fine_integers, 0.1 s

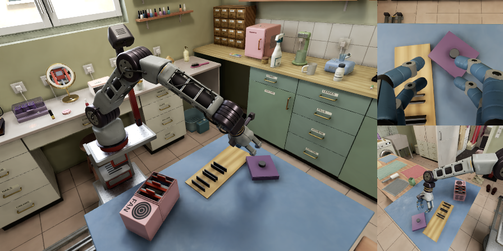R 868 382 160, -7 55 -83, 100 7 -4, 44, tips 18 -30 147, 18 30 147, -18 30 146, -18 -30 146. Base. Camera 1288 -168 725, -70 46 -56, 60 80 -9
86783,38156,16045,-18184,-19207,-5010,4388,1842,-3010,14656,1842,2978,14681,-1842,2994,14649,-1842,-2981,14649,0,0,0

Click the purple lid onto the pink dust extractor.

88779,42295,13445,-20824,-16950,-5945,4361,1842,-3017,14654,1842,2961,14673,-1842,3001,14643,-1842,-2989,14643,0,-15,0
